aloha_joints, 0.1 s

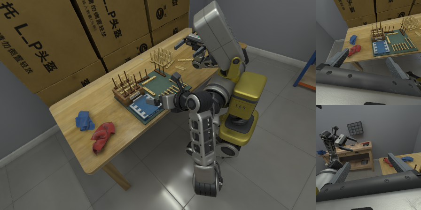R joints 61 11 -11 141 -100 82 20, 272 8 461, 17 98 -7, 98 -17 5, 110. L joints 113 117 -31 136 -53 91 -1, 204 335 440, 85 -16 -50, -37 -86 -36, 110. Torso joints 333. Base. Camera -103 683 912, 47 -49 -74, -81 -57 -13
[1.981, 2.043, -0.542, 2.378, -0.919, 1.586, -0.010, 1.00, 1.060, 0.184, -0.197, 2.457, -1.741, 1.432, 0.348, 1.00, 0.333, 0.000, 0.000, 0.000]

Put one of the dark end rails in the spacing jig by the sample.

[1.982, 2.045, -0.543, 2.378, -0.918, 1.587, -0.011, 1.00, 1.061, 0.184, -0.198, 2.459, -1.743, 1.433, 0.351, 1.00, 0.333, 0.029, 0.001, 0.085]
